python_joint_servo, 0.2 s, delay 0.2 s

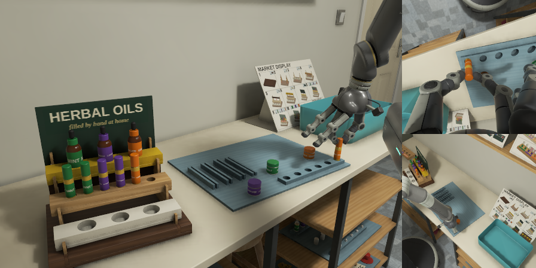R joints 93 37 18 121 -18 19 -111, 203 -467 97, 15 -10 -98, 77 63 5, 14, tips 0 -20 176, 30 118 162, 0 17 177, -30 119 162. Torso joints 818. Base. Camera 297 629 475, 32 -89 -34, -94 -34 0
arm.servo_j([1.624, 0.650, 0.319, 2.110, -0.306, 0.326, -1.930])
arm.gripper.move(0.014)
arm.move_thumb(0.000, -0.020, 0.176)
arm.move_index(0.030, 0.118, 0.162)
arm.move_middle(0.000, 0.017, 0.177)
arm.move_ring(-0.030, 0.119, 0.162)
torso.move(0.818)
base.move(0.000, 0.000, 0.000)

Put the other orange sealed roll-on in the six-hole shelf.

arm.servo_j([1.647, 0.570, 0.366, 2.121, -0.317, 0.412, -1.973])
arm.gripper.move(0.000)
arm.move_thumb(0.000, -0.009, 0.171)
arm.move_index(0.030, 0.106, 0.170)
arm.move_middle(0.000, 0.002, 0.172)
arm.move_ring(-0.030, 0.106, 0.170)
